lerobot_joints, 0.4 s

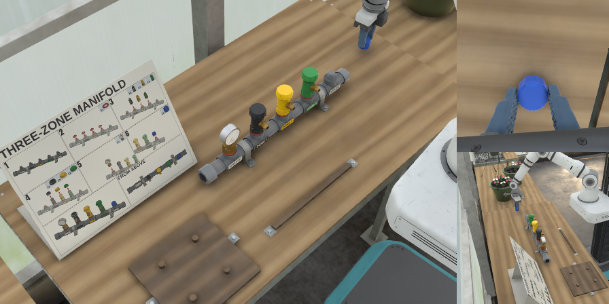R joints 34 54 91 0 35 -38, 547 -331 46, 0 1 -100, 5 -100 -1, 35. Torso joints 590. Base. Camera -48 947 1228, 41 -46 -79, -75 -67 0
{"j1.pos": 34.3, "j2.pos": 54.2, "j3.pos": 91.0, "j4.pos": 0.5, "j5.pos": 35.1, "j6.pos": -37.7, "grip.pos": 31, "t1.pos": 590.0, "forward.pos": 0.0, "left.pos": 0.0, "turn_left.pos": 0.0}

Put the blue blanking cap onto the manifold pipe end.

{"j1.pos": 29.5, "j2.pos": 45.7, "j3.pos": 100.2, "j4.pos": 0.0, "j5.pos": 34.4, "j6.pos": -78.9, "grip.pos": 22, "t1.pos": 589.9, "forward.pos": -0.2, "left.pos": 0.0, "turn_left.pos": 0.0}
